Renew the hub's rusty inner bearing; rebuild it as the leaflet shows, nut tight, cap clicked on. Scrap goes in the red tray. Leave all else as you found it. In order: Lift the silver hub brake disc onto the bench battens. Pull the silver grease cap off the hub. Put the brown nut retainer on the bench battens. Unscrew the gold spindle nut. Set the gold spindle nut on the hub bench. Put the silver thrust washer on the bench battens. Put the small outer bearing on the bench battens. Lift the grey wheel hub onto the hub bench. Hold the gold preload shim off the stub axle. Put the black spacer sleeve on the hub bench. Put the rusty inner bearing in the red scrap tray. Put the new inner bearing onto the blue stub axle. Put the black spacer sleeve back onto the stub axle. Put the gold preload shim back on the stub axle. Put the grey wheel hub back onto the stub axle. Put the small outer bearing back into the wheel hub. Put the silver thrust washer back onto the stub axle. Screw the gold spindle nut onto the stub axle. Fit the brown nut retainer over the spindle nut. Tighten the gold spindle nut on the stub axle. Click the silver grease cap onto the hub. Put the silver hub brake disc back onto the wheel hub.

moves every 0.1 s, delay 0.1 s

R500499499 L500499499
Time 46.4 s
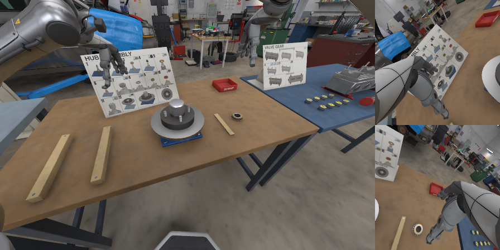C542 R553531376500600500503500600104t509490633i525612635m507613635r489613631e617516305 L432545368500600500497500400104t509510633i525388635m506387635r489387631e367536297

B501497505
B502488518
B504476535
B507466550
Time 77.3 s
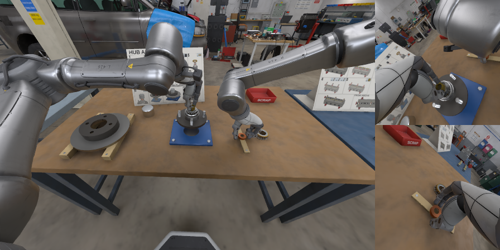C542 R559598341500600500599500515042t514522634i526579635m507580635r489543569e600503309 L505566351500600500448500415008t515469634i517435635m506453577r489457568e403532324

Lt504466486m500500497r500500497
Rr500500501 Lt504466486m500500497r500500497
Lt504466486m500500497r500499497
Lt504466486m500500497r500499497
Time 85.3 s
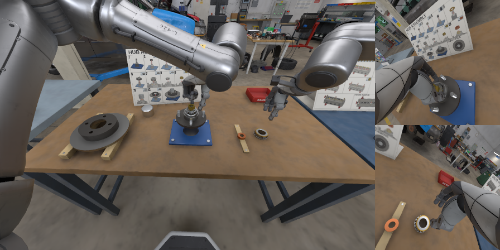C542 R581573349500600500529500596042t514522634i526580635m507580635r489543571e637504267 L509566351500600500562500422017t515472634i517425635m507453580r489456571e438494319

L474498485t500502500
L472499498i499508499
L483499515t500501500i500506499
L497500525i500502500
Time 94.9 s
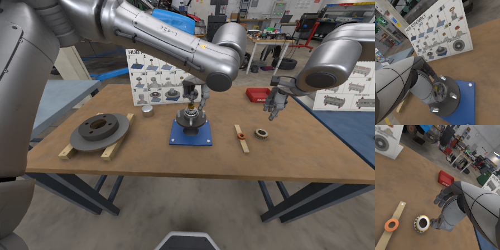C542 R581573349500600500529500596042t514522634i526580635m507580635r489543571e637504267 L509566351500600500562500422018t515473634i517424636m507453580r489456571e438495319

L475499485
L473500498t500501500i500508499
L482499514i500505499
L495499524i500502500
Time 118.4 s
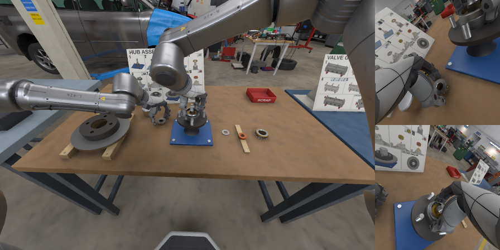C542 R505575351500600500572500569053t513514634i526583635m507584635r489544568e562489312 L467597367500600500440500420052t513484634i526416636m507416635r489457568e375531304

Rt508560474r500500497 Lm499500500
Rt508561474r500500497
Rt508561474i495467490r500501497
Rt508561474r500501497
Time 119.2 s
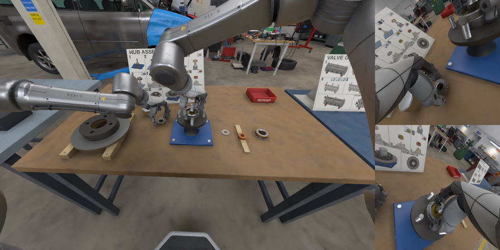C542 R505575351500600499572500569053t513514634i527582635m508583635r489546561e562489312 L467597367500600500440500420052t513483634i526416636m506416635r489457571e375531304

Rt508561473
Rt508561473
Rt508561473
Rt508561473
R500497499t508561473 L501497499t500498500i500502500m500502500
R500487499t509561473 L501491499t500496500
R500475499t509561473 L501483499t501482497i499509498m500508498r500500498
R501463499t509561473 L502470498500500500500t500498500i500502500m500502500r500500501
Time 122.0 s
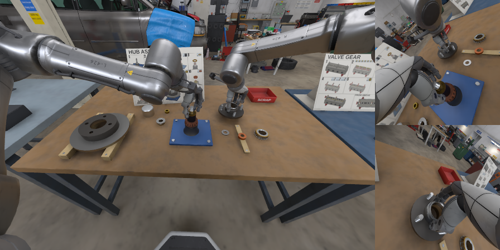C542 R556589380500600499573500569053t513514634i528582636m509583635r489547560e598503310 L504573350500600500440500420045t514480634i526419635m506419635r489457571e401512317

Rt508562473e498504503
Rt508562473 L499498499
Rt508562473
R499496498t508562473
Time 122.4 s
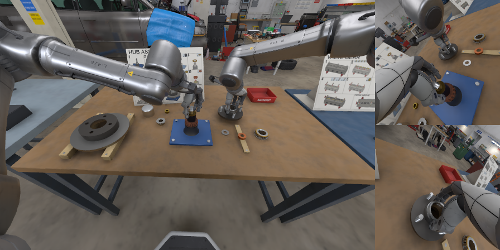C542 R556591380500600499573500569053t513514634i528582636m509583635r489547560e598504311 L505573350500600500440500420045t514480634i526419635m506419635r489457571e401512317

Rt508562473
Rt508561473
Rt508561473 L498499498
Rt508561473
Rt508561473
Rt508562473
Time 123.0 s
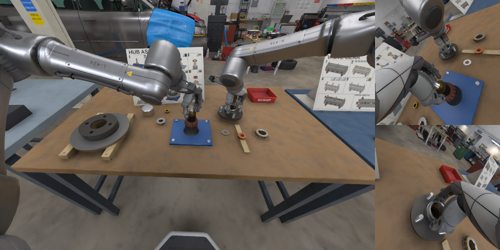C542 R556590380500600499572501569053t513514634i528582635m509583635r489547560e598504311 L504573350500600500440500420045t514480634i526419635m506419635r489457571e400512317

Rt508561473
R500495499t508561473
Rt508561473
Rt508562473
Rt508562473
R500495499500500500500t508562473
Rt508562473
Rt508562473
R499495498t508562473
R499499498t505546486i496477494m497477492 Lt501497500i500502500m500502500
Rt501514499i499493499m499493499 Lt501494500i500505500m500505500
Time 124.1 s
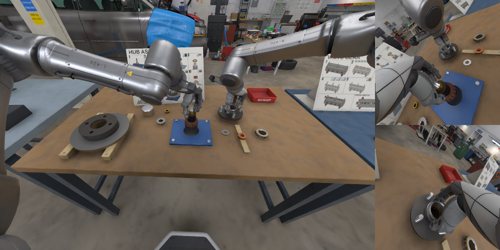C542 R556591380500600499573501569053t513514634i528582635m509583635r489547560e598504311 L504573350500600500440500420045t514480634i526419635m506419635r489457571e400512317

Rt500499500i500501500m501500500
Rm501500500 Lt501495500i500505500m500505500
Rt500500499m501500500 Lt500500499i500505500m500505500
Rt500500499i500501500m500500499 Lt500501500i500505500m500505500
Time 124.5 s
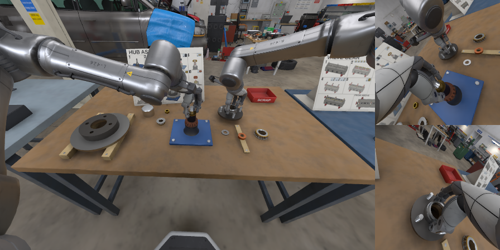C542 R556591381500600499572501569057t512511634i528585636m510585636r489547560e598504311 L504573350500600500440500420034t514475634i526425635m506424635r489457571e400512317

Rt500498500i500502500m500502500 Li500502500m500505500
Rt499496500i499506500m499506500r500498503 Li500499500m500505500
Rt499496500i498509500m498510500r500499505 Lt500497500i499502500m500501500
Ri498509500m498509500r500499506 Lt501493499i499505499m500502499r500500499
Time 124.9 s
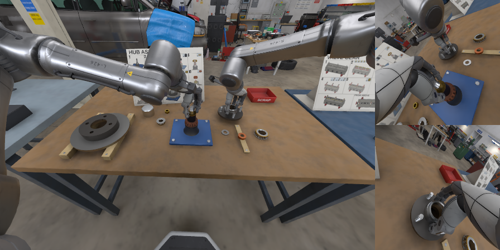C542 R556591381500600499572501569062t512510634i528587636m509588636r489547561e598504311 L504573351500600500440500420033t514476634i526427636m506429636r489457571e400512317

Rt500499500i499504500m498504500r500499506 Lt501489498i499507499m500504498r500500497
Rt500501500i499500500m499500500r500499505 Lt501488497i499507498m500505497
Ri499498500m499498500r500498504 Lt501488497i499508498m500507497r500500497
Rm500497500 Lt501488497m500506498r500500497
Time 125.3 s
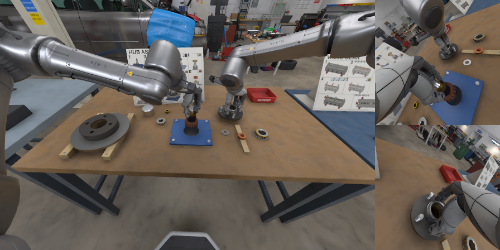C542 R556591381500600499572501569071t512508634i526594636m507596636r489545569e598504311 L504573351500600500440500420029t515474634i526428636m506429635r489457569e400512317

Rt500501500 Lt501488498r500500497
Ri500499500r500500501 Lt500488498r500500497
Lt500488498r500499497
Lt500488497r500499497
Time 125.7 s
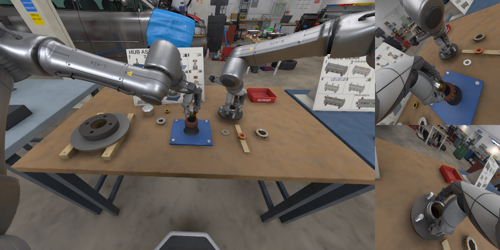C542 R556591381500600499572501569068t512509634i525593636m507593636r489543571e598504311 L504573351500600500440500420029t515474634i526428636m507429635r489457565e400512317

Lt500488497r500499497
R499498499 Lt500488497
R499498499501500500500 Lt500488497r500499498
Lt500488497
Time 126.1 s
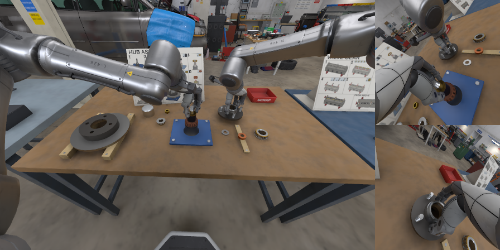C542 R556590381500600499572501569068t512509634i525593636m507593636r489544571e598504311 L504573351500600500440500420029t515474634i526428636m507429635r489455561e400512317

Lt500488498r500498499
Lt500488498
Ri500501500 Lt500488498
R500490498t501504501i500497500m500496500 L500492499t500488497
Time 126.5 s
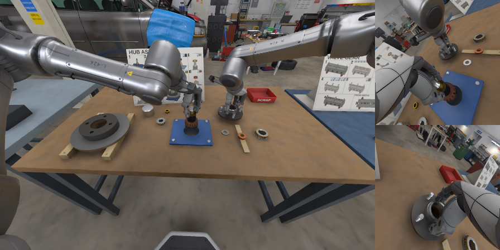C542 R556590381500600500572500569068t512509634i525593636m507593636r489544571e598504311 L504573351500600500440500420029t515474634i526428636m507429635r489453560e400512317

R500476498t501508501i500494500m500493500 L500482499t500488497
R497459497t502510500i500490500m500490500 L500473498t500488497
R494448496500498500500t501503500i500496500m500495500 L500472498t500488498m500505499
R485444491500495500500t500503500i500495500m500495500 L496467499t500488498
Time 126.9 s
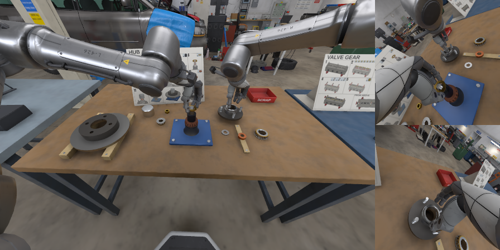C542 R555579380500600500572500569052t513517634i525585636m507585636r489544571e599500308 L504566350500600500440500420029t514474634i526428636m507430635r489453560e400509315

R473446484500492500500t500500499i500499500m500499500 L489461501t500488498
R460457476500489499500t500505499i500496499m500497499r500500498e485477491 L472463504t500488497e479485479
R450472471500486499500t500501500i500498500m500499500r500499500e481481495 L451475507t500487497e464495472
R444485468499484500500m500499500r500500501e479487500 L436487510t500487497e454505468
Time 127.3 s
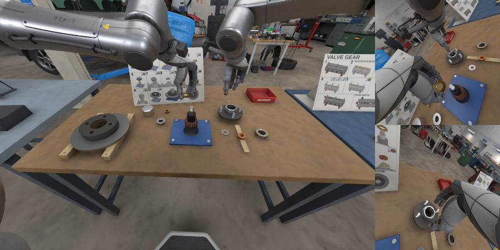C542 R542559373500600501563499578046t514519634i525582635m507582635r489544571e596490303 L496552352500600500440500420029t514474634i526428636m507430635r489453560e396502309

R442494467499484500500t500504500i500497500m500497500r500500499 L431495511t500488497e453512466
R443498467499484500500t500501500i501500500m500501500r500501500 L431498511t500488497e457513465
R444500467500483500500i500501500m500501500 L432499511t500488497e462513465
R451506470500485501500r500500501 L440499509t500488497e470511469
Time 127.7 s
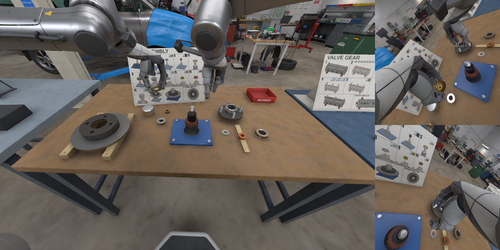C542 R519556359501600500543499590043t514521634i526580635m507581635r489544571e587485303 L468550357501600500440500420029t514474634i526428636m507430635r489453560e377506294

R461516475500488501500 L453499507t500488497e480508477
R477526485499493501500 L472499504t500488498
R492533494499497501500 L490499502t499488498
R500534498 Lt499488498
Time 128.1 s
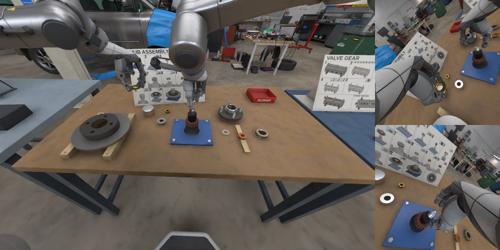C542 R505564351501600500529500596045t514520634i525582636m507582635r489544571e578484306 L451550360501600500440500420029t514475634i526429636m507430635r489453560e368509284

R502531499 L502499499t499487497
R501521498 Lt499487497
R500509498 L500499498t499488497
Lt499488497
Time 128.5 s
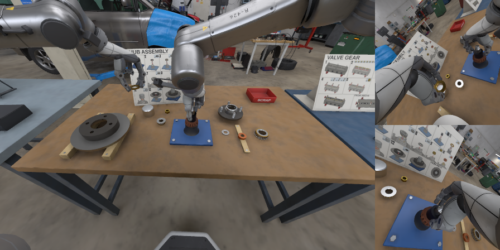C542 R504575351500600500529500596046t514520634i525582636m507582635r489544571e575490311 L451550360500600500440500420029t514474634i526428636m507430635r489453560e367509283

Lt499488497
Lt499488497
Lt499488497
Lt499488498
R502499500 L502499499t499488498
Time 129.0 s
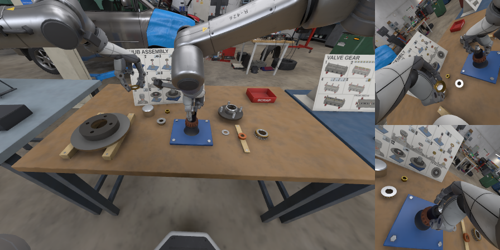C542 R504576351500600500529500596046t514520634i525582636m507582635r489544571e575490311 L451550360500600500440500420029t514475634i526429636m507430635r489453560e367509283

L503499499t499488498
Lt499487497
Lt499487497
Lt499488497
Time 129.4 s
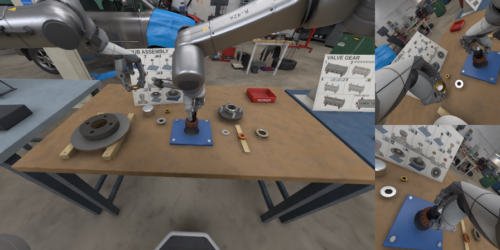C542 R505576351500600500529500596046t514520634i525582636m507582635r489544571e575490311 L451550360500600500440500420029t514475634i526429636m507430635r489453560e367509284

Rt500502500i500498500m500498500 Lt499488497
Rt501505500i500495500m500495500 Lt499488497
Ri500495500m500495500 Lt499488497
Rt501504500i500495500m500495500 Lt499488497
Rt500499500i500495500m500495500 Lt499488498
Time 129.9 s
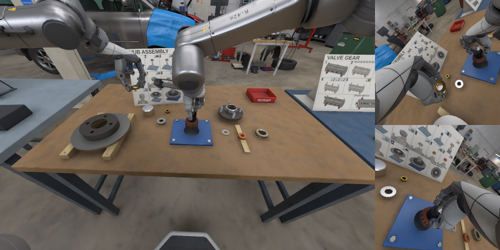C542 R505576351500600500529500596038t514523634i525578636m507578635r489544571e575490311 L451550360500600500440500420029t514475634i526429636m507430635r489453560e367509284

Ri500495500m500495500 Lt499488498
Ri500494500m500495500 Lt499488498
Ri500494500m500494500 Lt499488497
Ri500494500m500500499 L501499499t499488497
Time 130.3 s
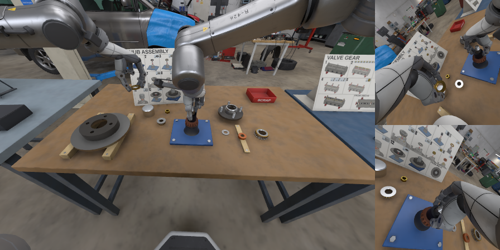C542 R505576351500600500529500596034t514523634i525572636m507573636r489544571e575490311 L451550360500600500440500420029t514475634i526429636m507430635r489453560e367509284

Rt500506499i500498499m500497498 Lt499488497
Rt501514498i499495498m500494498r500500497 Lt499488497
Rt502519496i499492497m499491497 Lt499488497
Rt501514498i499493498m500493498r500500497 Lt499488498
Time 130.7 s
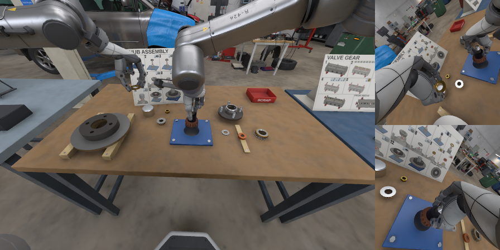C542 R505576351500600500529500596030t514524634i526570636m507571635r489544571e575490311 L451550360500600500440500420029t514475634i526429636m507430635r489453560e367509284

Rt501514497i499492498m500492497r500500497 Lt499488498
Rt501513497r500500497 Lt499488498
Rt501514497r500500497 Lt499488497i500507498
Rt501514497r500501497 Lt499488497
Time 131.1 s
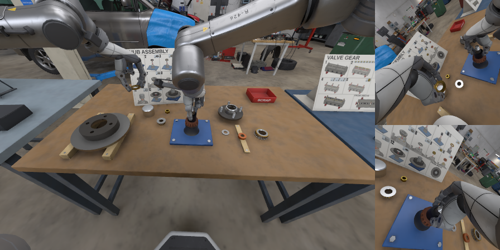C542 R505576351500600500529500596029t514525634i526569635m507571635r489544567e575490311 L451550360500600500440500420029t514475634i526429636m507430635r489453560e367509284

R501497499t501514497r500501497 Lt499488497
R501488499t501514497r500501497 Lt499488498
R501478498t501514497r500501497 Lt499488498
R501472498t501515497i498492498 Lt499488498
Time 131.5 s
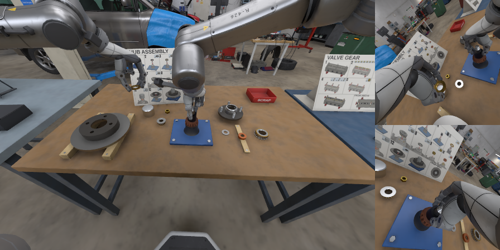C542 R505574351500600500529500596029t514525634i526569636m507571635r489545563e576489310 L451550360500600500440500420029t514475634i527429635m507430635r489453560e367509283

R501470498t501514497r500501499e503489490 Lt499487497
R501469499t501516496i498491497m499491497r500501499e503489490 Lt499487497
R502469502t501518496i499490497m499490497e504491491 Lt499487497
R507471511t501520495i499489497m499489497 Lt499488497
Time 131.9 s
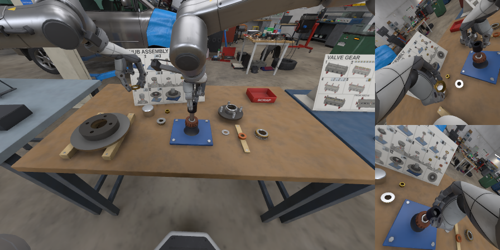C542 R505562351500600500529500596029t514525634i525569636m507571635r489546561e578484306 L451550360500600500440500420029t514475634i527429635m507430635r489453560e367509284

R513476524t501520495m500490497 Lt499488497
R521490539t501520495 Lt499488497
R526505548t501520495 Lt499488498
R526519548t501521495 Lt499488498
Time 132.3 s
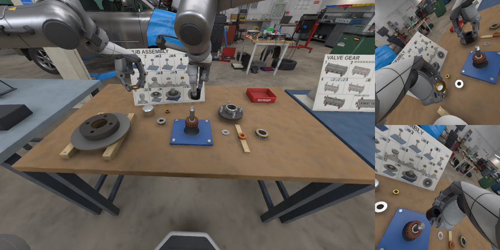C542 R509553361500600499529500596028t514525634i526568636m507570636r489546560e582485305 L451550360500600500440500420029t514475634i527429635m507430635r489453560e368509284

R524529544t501521495 Lt499488498
R519540536t501520495e503526517 Lt499487497
R515548528t501520495e500527518 Lt499487497
R510554518t501521495e499529518 Lt499487497
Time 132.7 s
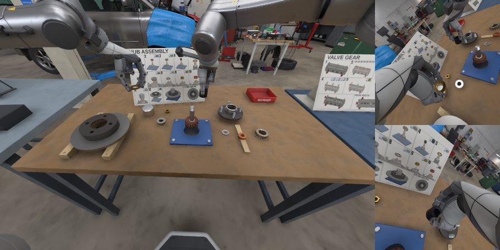C542 R519565380500600499529501596028t514525634i526568636m507570636r489546560e585495311 L451550360500600500440500420029t514475634i527429635m507430635r489453560e367509283

R507555511t501521495e498529517 Lt499488497
R504546505t501521495e496523513 Lt499488497
R502535501t501520495 Lt499488497
R500524498t501520495 Lt499487498
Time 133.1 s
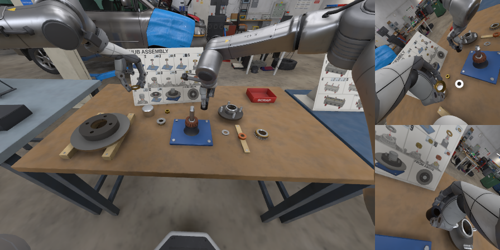C542 R522585385500600499529501596028t514525634i526568636m507570636r489546560e584505318 L451550360500600500440500420029t514475634i527429635m507430635r489453560e367509283

R500515498t501520495 Lt499487498
R501507498t501521495 Lt499487498
Rt501521494 Lt499487497
Rt501521494 Lt499487497i498507498
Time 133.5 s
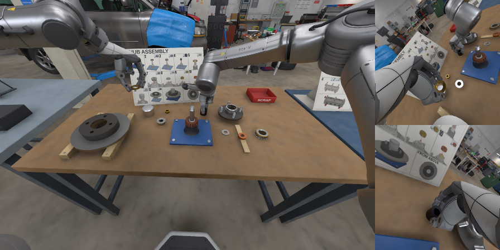C542 R522594386500600500529500596028t514525634i526568636m507570636r489546560e583509319 L451550359500600500440500420029t514475634i527429635m507430635r489453560e367509283

Rt501520494 Lt499487497
Rt501520495 Lt499488497
Rt501519495m500491496 Lt500488497
Rt500509498i499495498m500496498 Lt500487497
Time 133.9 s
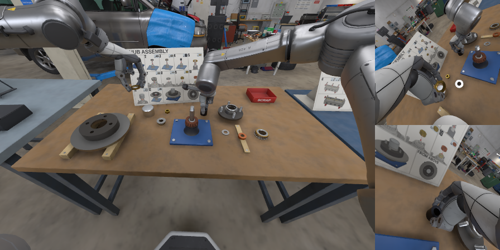C542 R522595386500600500529500596028t514525634i526569636m507570636r489546560e584509319 L451550360500600500440500420029t514475634i526429635m507430635r489453560e367509283

Rt500500501i500501500m500500501 Lt500487497
Rt500499500m500501500 Lt499487498
Ri500501500 Lt499487498
Rt500500499i500501500m500501499 Lt499487497
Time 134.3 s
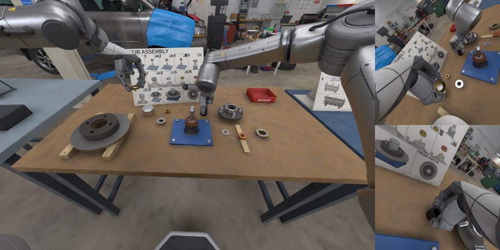C542 R522595386500600500529500596032t514523634i526570636m507571636r489546560e584509319 L451550360500600500440500420029t514475634i526429635m507430635r489453560e367509283

Rt500499500i500502500m500501500 Lt500487497
Rt499496500i500506500m500506500r500499501 Lt500487497
Rt499492500i499511500m500510500r500498505 Lt499487497
Rt499491500i499513500m500512500r500499507 Lt499487497
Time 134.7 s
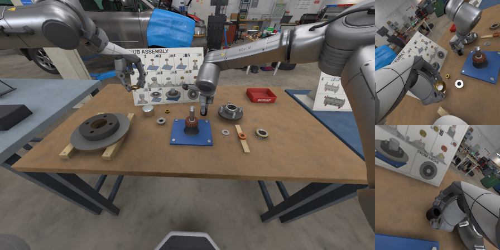C542 R522595386500600500529500596034t514522634i526572636m507573636r489546560e584509320 L451550360500600500440500420029t514475634i526429635m507430635r489453560e367509283

Rt498490500i499513500m500512500r500500507 Lt499487497
Rt499491500i500511500m500510500r500499506 Lt499487497
Rt499495500 Lt499487497
Rt500499500r500499503 Lt499487497
